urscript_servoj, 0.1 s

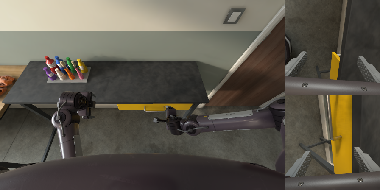R joints 59 45 -120 105 3 -57 19, 439 -157 845, 62 0 -79, 79 0 62, 88. L joints -11 -10 19 118 -25 -85 -85, 441 275 948, 34 -1 -94, 94 0 34, 104. Torso joints 870. Base. Head 0 57. Camera 124 -1 1567, 54 0 -84, 0 -100 0
servoj([1.0272, 0.7807, -2.0993, 1.8265, 0.0470, -0.9864, 0.3301]) # right
rq_move(51) # right
servoj([-0.1918, -0.1663, 0.3258, 2.0524, -0.4448, -1.4793, -1.4917]) # left
rq_move(14) # left
set_torso([0.870])
set_base([0.000, 0.000, 0.0000])
set_head([-0.0004, 1.0016])

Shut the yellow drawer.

servoj([1.0713, 0.8829, -2.0996, 1.9470, -0.0211, -0.9929, 0.3463]) # right
rq_move(21) # right
servoj([-0.1946, -0.1672, 0.3263, 2.0550, -0.4455, -1.4789, -1.4920]) # left
rq_move(4) # left
set_torso([0.871])
set_base([0.000, 0.000, -0.0002])
set_head([0.0009, 1.0014])
